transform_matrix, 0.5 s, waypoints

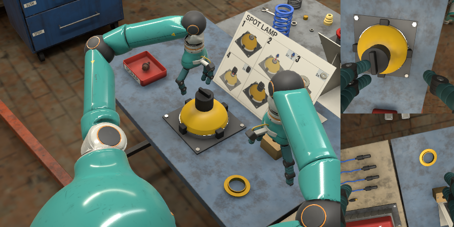R 439 -21 320, 0 0 -100, 0 100 0, 126, tips 0 -75 146, 12 74 147, -12 74 147. L 448 403 224, 2 -1 -100, -98 -19 -1, 74, tips 0 46 145, 12 -45 147, -12 -45 147. Base. Camera -66 -562 1193, 28 65 -71, 90 -43 -3
right matrix: -1.000 0.002 -0.001 0.439 0.002 1.000 0.001 -0.021 0.001 0.001 -1.000 0.320; gripper: 0.126; thumb: 0.000 -0.075 0.146; index: 0.012 0.074 0.147; middle: -0.012 0.074 0.147
left matrix: 0.193 -0.981 0.017 0.448 -0.981 -0.193 -0.009 0.403 0.012 -0.015 -1.000 0.224; gripper: 0.074; thumb: 0.000 0.046 0.145; index: 0.012 -0.045 0.147; middle: -0.012 -0.045 0.147
base: 0.000 0.000 0.000

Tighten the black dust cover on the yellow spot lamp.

right matrix: -1.000 0.002 0.000 0.439 0.002 1.000 0.001 -0.021 0.000 0.001 -1.000 0.320
left matrix: 0.294 -0.956 0.009 0.413 -0.956 -0.294 -0.008 0.389 0.010 -0.006 -1.000 0.238
